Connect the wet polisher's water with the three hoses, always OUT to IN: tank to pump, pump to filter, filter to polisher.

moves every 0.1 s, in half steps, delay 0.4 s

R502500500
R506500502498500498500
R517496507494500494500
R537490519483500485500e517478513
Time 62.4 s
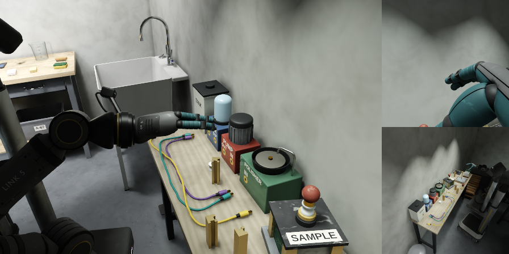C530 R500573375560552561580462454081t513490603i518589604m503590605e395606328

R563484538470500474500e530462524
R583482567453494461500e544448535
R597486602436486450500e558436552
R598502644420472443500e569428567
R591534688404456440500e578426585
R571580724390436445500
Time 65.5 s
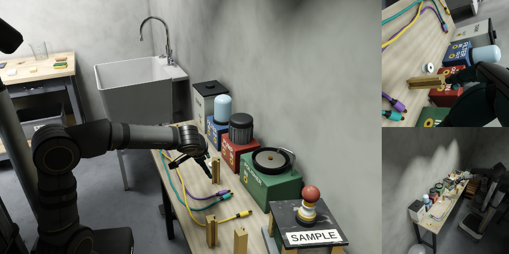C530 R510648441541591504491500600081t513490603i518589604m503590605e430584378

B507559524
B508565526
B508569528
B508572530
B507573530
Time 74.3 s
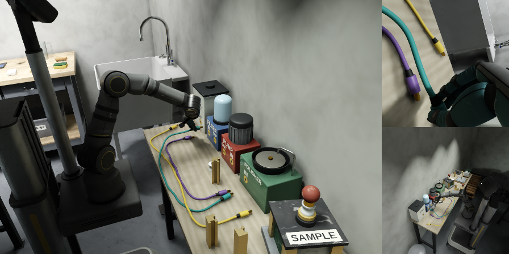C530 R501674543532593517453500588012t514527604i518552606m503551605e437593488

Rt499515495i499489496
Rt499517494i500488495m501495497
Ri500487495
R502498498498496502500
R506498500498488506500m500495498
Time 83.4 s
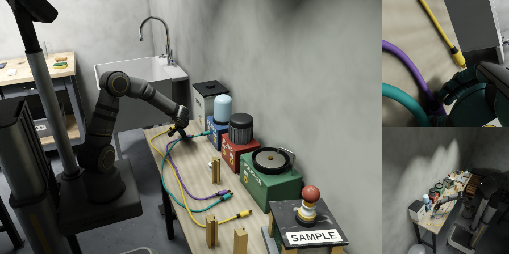C530 R488688553532593515458500591021t513522604i517557606m503556605e433594493

Rt500499500m501500500
Rt500507498i500494498m501498499
Rt501514496i500491497m500497498
Rt502520494i500489496m500494498
Rt502518494
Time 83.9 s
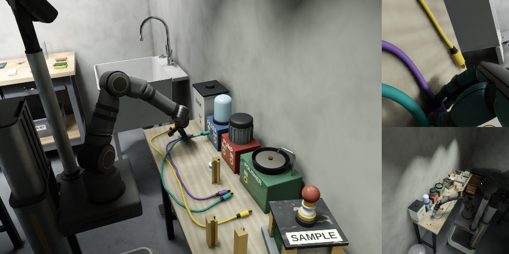C530 R488688553532593515458500591015t513524605i517552606m503552606e433594493

Rt502518494i499487496m500493498
Rm500493497
hold
hold
hold
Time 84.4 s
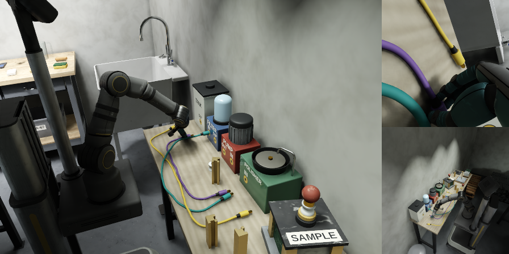C530 R488688553532593515458500591012t513527604i518551606m503552606e433594493

R502498500
R504484502
R505466510
R508450528500496500500t501512496i500492497m501495498
R511444545500494500500
R516454563500492500500
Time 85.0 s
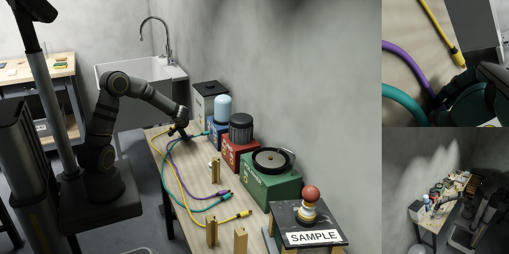C530 R488688553532593515458500591012t513526604i517551606m503551605e433594493

R523468571500492500500m501496498
R529486566502492500500t501515495i499491497m501495498
R532500554502494500500t501517494i499490496
R524506534t501518494i499489496m500494498
hold
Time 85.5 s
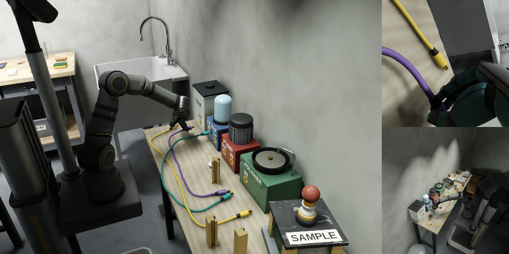C530 R490679562532594516455500589013t513525604i518550606m503551605e433595495

Rm500494497
Rt501513496i500492497m500495498
hold
hold
R506498498498502502500
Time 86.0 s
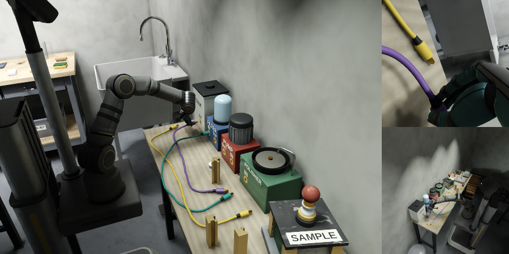C530 R494680569531593517452500588012t513526604i518550606m503551605e436600500

R508496499496504506500
R512496501497508510500
R512496501497508510500
R512498501499506508500
R514498503
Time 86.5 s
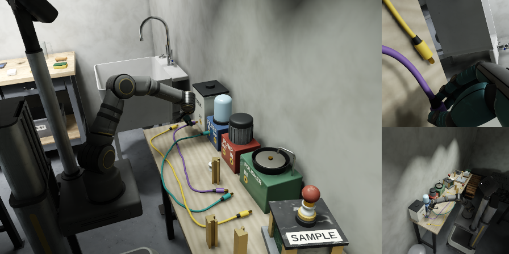C530 R495679569531594516453500588012t513526604i518550605m503551605e436600501

R516498503
R516498505
R516500505
R516498505
hold
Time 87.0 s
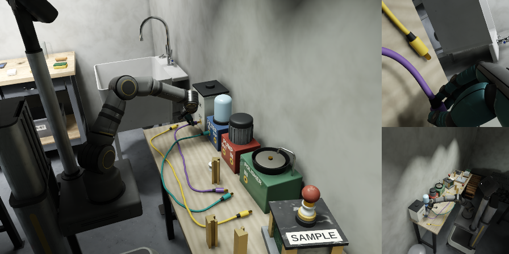C530 R497679570527595514456499590012t513526604i518550605m503551605e438603502

R510498499t501514496
Rt501515495i498490497m501494498
Rt500517494i498488496m501494497
Rt500517494m500493497
Rm500493497
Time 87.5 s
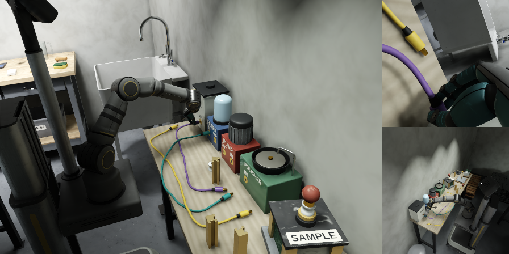C530 R499679571526595514456499590012t514526604i519551606m503551605e440604503

hold
R512500497t501526488i499481491m501490495
R518500497500498500500t503535481i498475487m501486493
R524500498t503536480i497475487
R528500498500494500500i494475487
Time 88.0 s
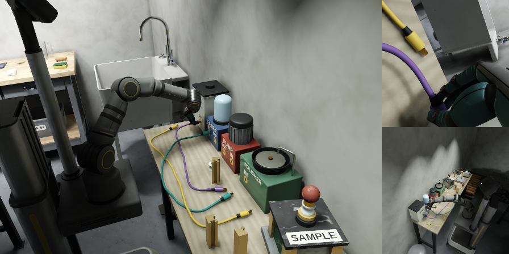C530 R499679571526595514455499590012t514527604i518551606m503551605e440604503

R532500498
R536498496500494500500
R536498496
hold
hold
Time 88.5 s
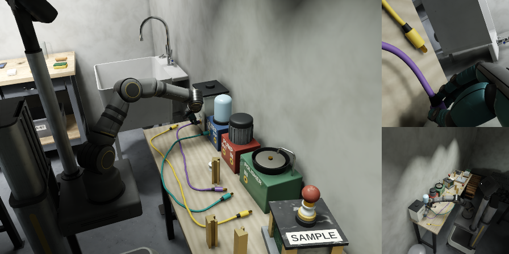C530 R501679571525596515453499588010t515528604i519551606m505551605e442606504

hold
hold
R514500495t501528485i497475488m499487494
R506500496t501525488i497478490m499488495
R498500494t500522490i497480491m499489495
R494500494t500520492i498481493m500490496
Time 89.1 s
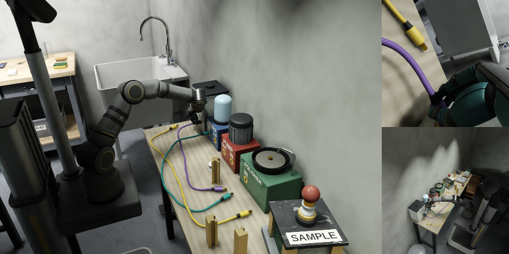C530 R502679571524596516450498587010t516530603i520553606m505553606e444608504

R494500496t501519492i499483493
Rt502518493i499484494m501491497
R498498496t502517493i499485494
hold
Rt503517494i500486495m500492497
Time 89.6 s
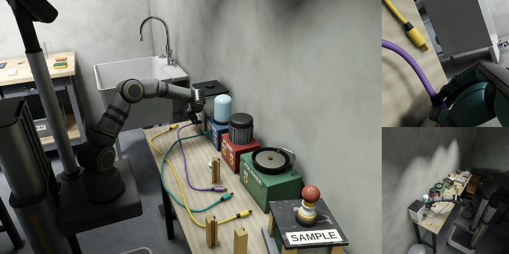C530 R501679570525596516451498587011t513529604i518552606m503553606e443606504

hold
Rt501509497i499493498m500496498
Rt499500500i499500500m501500500
Rt500499500i499501500m501501500
Rt500499500i500501500m501502500
Rt501498500i500502500m500502500
Rt500498500i500503500m500502500
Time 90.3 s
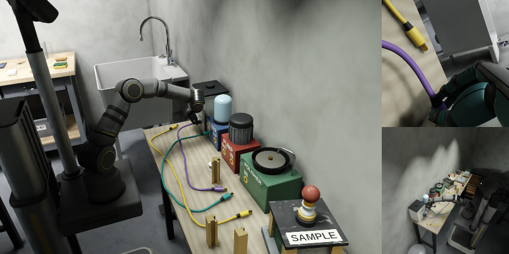C530 R501679570525596515452499588013t513527604i518552606m503553606e442606503

R500500498t500492500i500508499m500507499
Rm500506499
Ri500505499
Ri500501500m500501500
hold
hold
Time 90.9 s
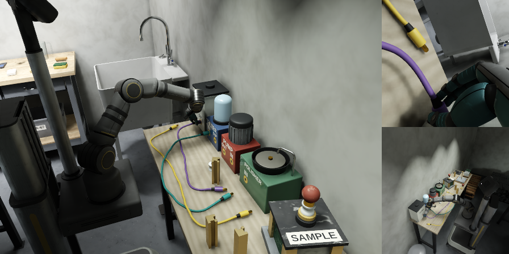C530 R501679570525596515452499588024t513522604i518558606m504559606e442606503

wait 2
R498484498
R494462496
R487434493
R483416489502502500500
R486406473502504500500
R492406448504508498500
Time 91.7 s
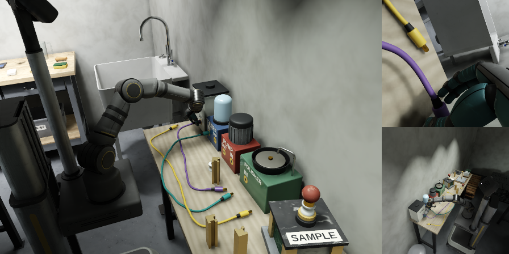C530 R501678570525596515452499588030t512518604i518561605m504561605e441605503

R502414416506510498500
R512426389508512495500
R519438370510512495500
R525448362510512493500
R526458356510514493500
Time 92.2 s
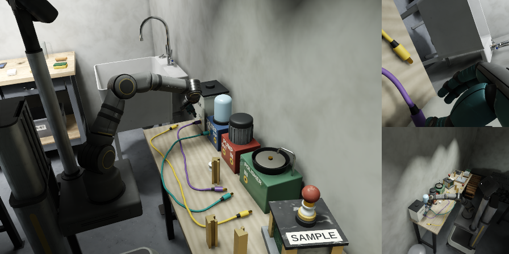C530 R498663566526595516454498589030t512518604i518561605m504561605e436596495

R526466354510514495500
R526474352508514495500
R526480352508514497500
R526488352508514497500
R528494350508514497500
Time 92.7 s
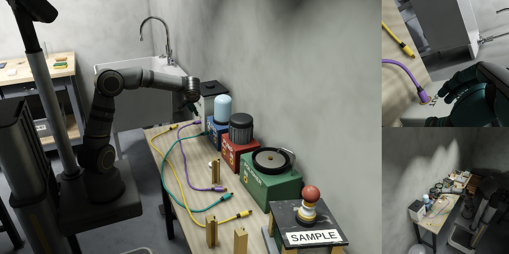C530 R502651541532593520461494592030t512518604i518561605m504561605e430587479

R528502350508514499500
R528506352506514500500
R528512352506514502500
R528518354506514502500
R528526354506514502500e551514519
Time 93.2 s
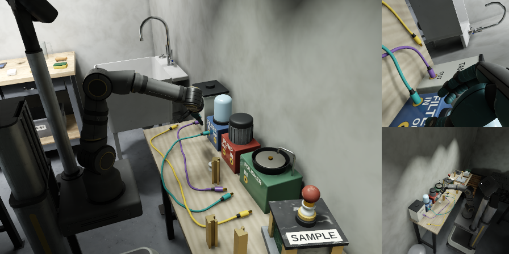C530 R507648512536591522470489595030t512518604i518561605m504561605e427585468

R528534356504514502500
R526542358504514504500
R527548360504514504500
R523562372504512504500
R519578398504510502500
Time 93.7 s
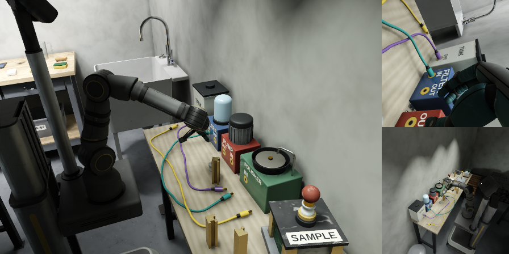C530 R512651484538590523479484596030t512518604i518561605m504561605e434586468

R513590431504508502500
R507594461
R503576484502506500500
R502550494500504500500
hold
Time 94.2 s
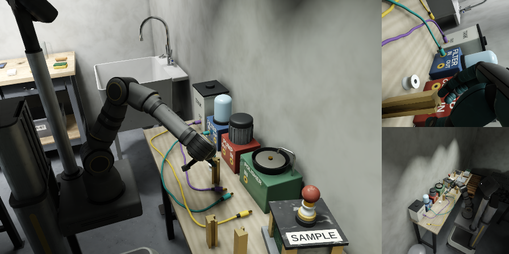C530 R517664458538590523488480597030t512518604i518561605m504561605e451594468

hold
hold
hold
R500518504500496500500
R500536506500494500500t501505499i500496499m500498499
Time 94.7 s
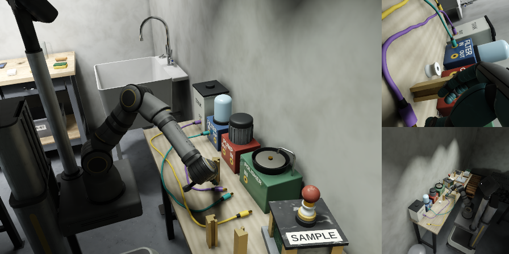C530 R517674456538590523490479597030t512518604i518561605m504561605e457598468

R501552508t500501500i500498500m500498500
R501556508500494500500t501506499i500496499
R500550506t501511498i500493499m500496500
R500542504t500499500i500501500m499500500
R500536504t499495501m500501500
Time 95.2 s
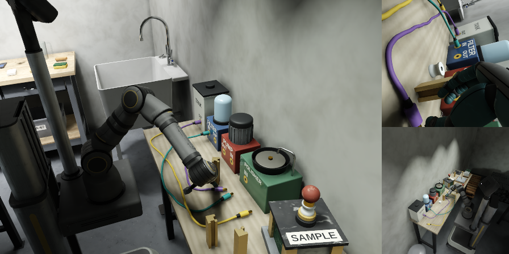C530 R517678457538590524488480597026t513520604i517558605m504560605e459600468

R500530504
R500522502
hold
hold
hold
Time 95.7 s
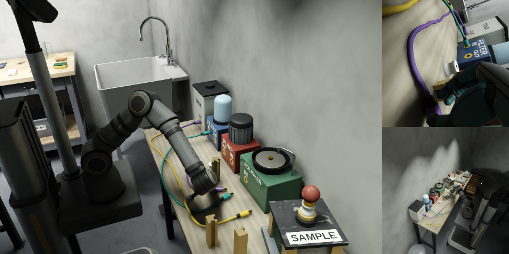C530 R517687458537590524486480597026t513520604i518558605m503559605e463604468

Rt502499501
Rt502498501
R502504502498500502500t503498501
R502504502492500503500e499502514
R502504502488500501500
R502504502484500501500t503497501
R502502500486500501500t503497501
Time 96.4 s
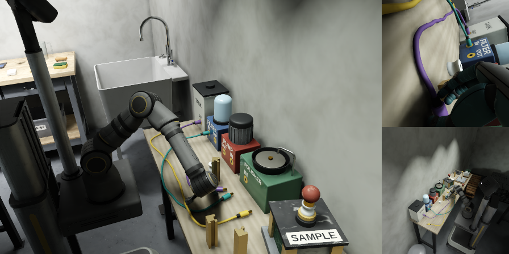C530 R517688458537590524486480597026t511521604i518559605m504560605e463604468

hold
Rt503496500
Rt503495500
hold
hold
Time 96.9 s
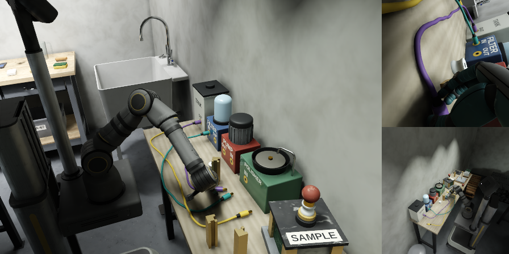C530 R517688458537592516486488598025t512521605i518559605m504560605e461603471

Rt502496501
hold
hold
hold
hold
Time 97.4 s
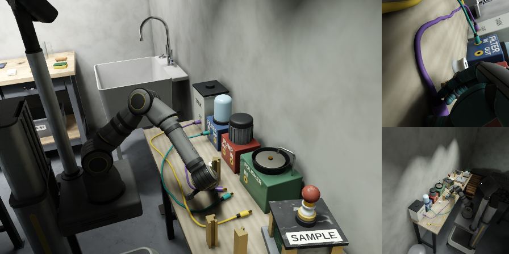C530 R517688458537592516486489598027t513519604i518559605m504560605e461603471

hold
hold
hold
hold
Rt501496501
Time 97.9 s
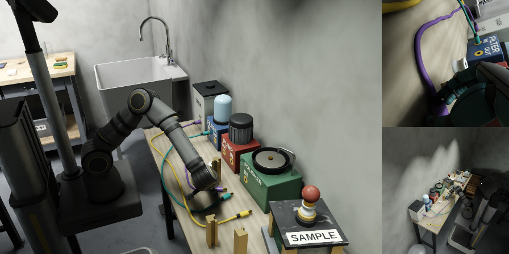C530 R517688458537592516486489598027t513519604i518559605m504560605e461603471

hold
hold
hold
Rt501496500
hold
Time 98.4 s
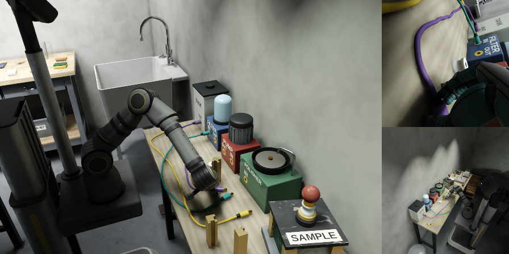C530 R517688458537592516486489598027t513519605i518559605m504560605e461603471

hold
hold
hold
hold
hold
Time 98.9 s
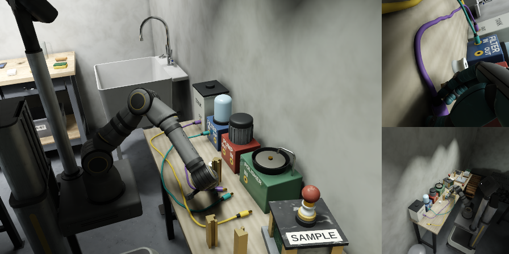C530 R517688458537592516486489598028t513519604i518559605m504560605e461603471

hold
hold
Rt501497500
hold
Rt500498501
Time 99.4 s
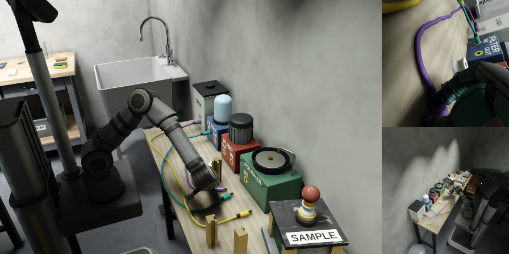C530 R517688458537592516486489598028t513519604i518559605m504560605e461603471

hold
Rm500499500
Rt500505500i500496500m500495500
Rt500506500
Rm500495500
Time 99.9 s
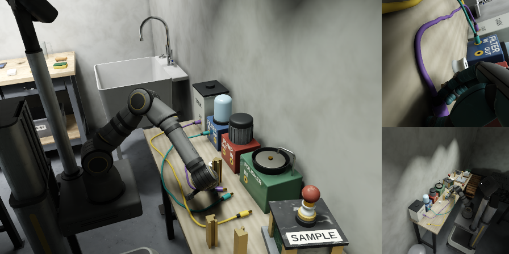C530 R517688458537592516486489598027t513519605i518559605m504560605e461603471

Rt501506500i500496500m500495500
Rt501506500i500496500m500495500
Rt501506500m500495500
Rt501503499i500499500m500499499
Rt501509497i500496499m500497498
Rt502516494i500492497m500495497
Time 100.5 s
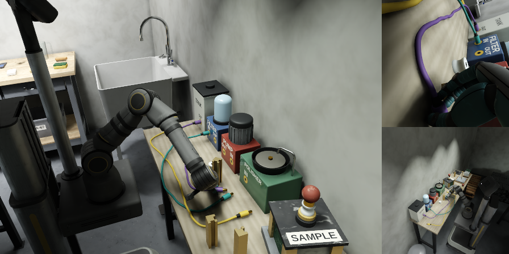C530 R517688458537592516486489598016t512525605i517554605m504553605e461603471

hold
Rt501513496m500495498
Rt501512496
hold
hold
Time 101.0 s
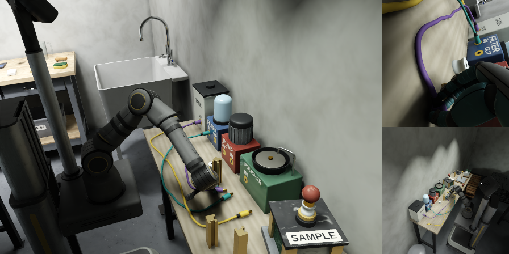C530 R517688458537592516486489598012t513527604i518552605m503552605e461603471

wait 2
R502484500
R504460500498500500500
R508432497498498500500
R508412497
R510400497496496500500
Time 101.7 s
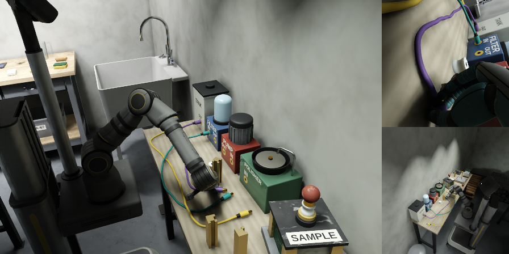C530 R517688458537592516486489598012t513527604i518552605m503552605e461603471

R510392499494494500500
R509392509490488499500t501514495i499492497m500494498
R508394530486482499500t501516495i499491497m501493498
R508412558482480497500t501517494i499490497
R508434586480478497500
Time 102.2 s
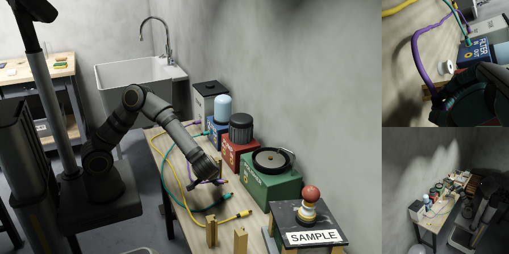C530 R519672457536592514485491598012t513527604i518552605m503552605e455597471

R503464606480478495500m500493497
R496490619482478495500
R494522613482478495500e469494538
R495554599481478493500e487506543
R503582570481478493500
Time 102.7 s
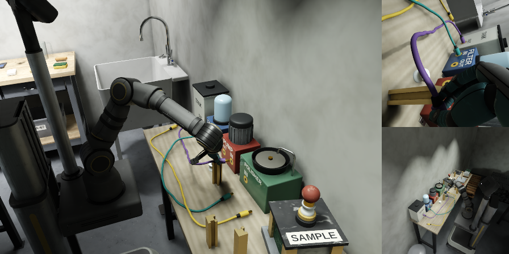C530 R520657466536593509474501596012t512528604i517552605m504553606e446592474

R513600541481478493500
R517602517484482495500
R518594501488486495500
R514568495492490497500t505516494m500491496
hold
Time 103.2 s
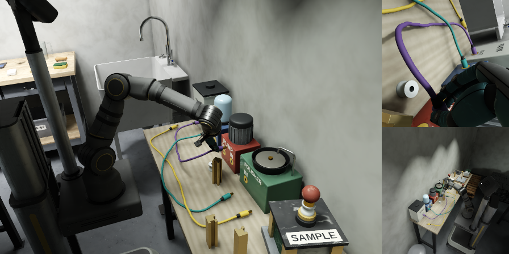C530 R520666486539592502459516590012t510528604i517552605m504553606e444593481

hold
hold
hold
R500500500492502497500
R500500500483502493500
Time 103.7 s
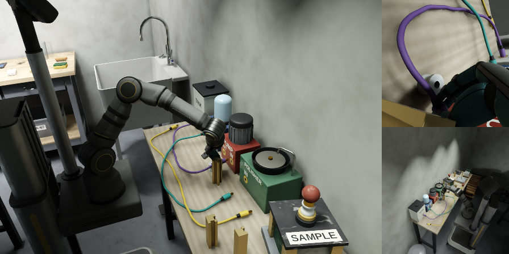C530 R523679486541591499453522585012t511527604i517551605m503553605e450598485

R498500502473500490500t504514495i500493497m501493497
R498500502467500488500t504512497i500494498m501494498
R498500502467500488500
R498500502469500490500m500494498
Ri500495498
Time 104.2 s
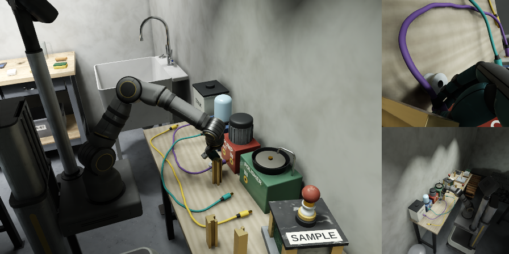C530 R523679485544590493454529584012t511527604i517551605m503553605e448598486

hold
R500500498496502498500
hold
R500500500
hold
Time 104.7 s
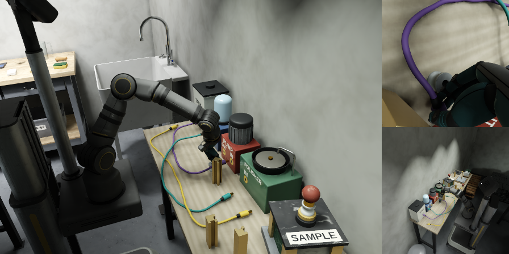C530 R523679485549584478456546577012t512527605i518551604m504552605e443597490

R504500500500502502500
R508502499498504506500
R512502501498506506500
R514502503
R516500503t503515495i499493498
R516500503t504517494m500493497
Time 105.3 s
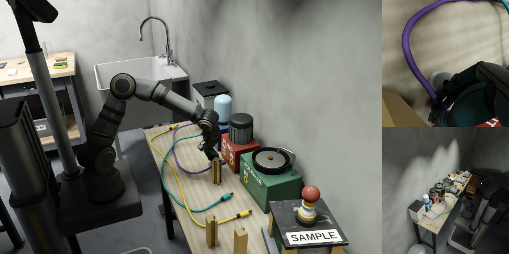C530 R523679485548584476457546577012t512527605i518551604m504552605e443597491

R518498505t504518493i499491497
R518498505
R514498505t503517494
hold
R508500501
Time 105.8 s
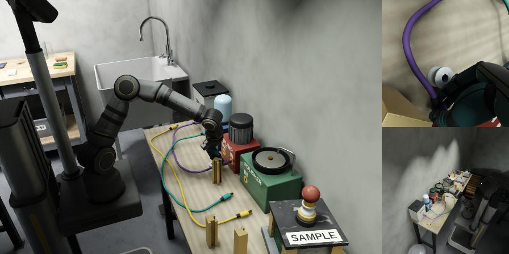C530 R525679486546585475457546578012t513527605i517552605m504552605e446599492

hold
hold
hold
R514498501t501520492i499487496m500491497
R520496501500498500500t503531484i499480491m500487494
